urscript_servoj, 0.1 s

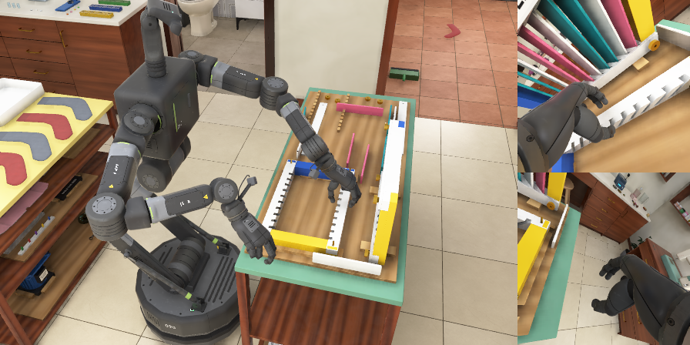R joints 62 77 -64 117 49 -73 66, 455 -390 140, 0 0 -100, 93 -37 0, 50, tips 15 14 124, 24 79 126, 6 80 126, -10 40 66, -21 39 59. L joints 82 0 -93 52 50 -60 64, 647 -40 75, 1 0 -100, -100 1 -1, 46, tips 15 -16 125, 23 -77 125, 6 -77 125, -10 -41 64, -22 -39 59. Torso joints 300. Base. Camera 738 -1261 1171, -23 74 -63, 96 28 -3
servoj([1.0787, 1.3434, -1.1231, 2.0505, 0.8520, -1.2672, 1.1604]) # right
rq_move(121) # right
set_thumb([0.015, 0.014, 0.124]) # right
set_index([0.024, 0.079, 0.126]) # right
set_middle([0.006, 0.080, 0.126]) # right
set_ring([-0.010, 0.040, 0.066]) # right
set_little([-0.021, 0.039, 0.059]) # right
servoj([1.4231, 0.0005, -1.6273, 0.9069, 0.8712, -1.0552, 1.1131]) # left
rq_move(133) # left
set_thumb([0.015, -0.016, 0.125]) # left
set_index([0.023, -0.077, 0.125]) # left
set_middle([0.006, -0.077, 0.125]) # left
set_ring([-0.010, -0.041, 0.064]) # left
set_little([-0.022, -0.039, 0.059]) # left
set_torso([0.300])
set_base([0.000, 0.000, 0.0000])

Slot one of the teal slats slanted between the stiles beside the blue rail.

servoj([1.0794, 1.3426, -1.1230, 2.0511, 0.8515, -1.2689, 1.1610]) # right
rq_move(122) # right
servoj([1.4606, 0.0893, -1.6021, 1.0354, 0.8856, -1.1083, 1.1076]) # left
rq_move(134) # left
set_ring([-0.010, -0.041, 0.065]) # left
set_little([-0.021, -0.039, 0.059]) # left
set_base([0.000, 0.000, -0.0001])
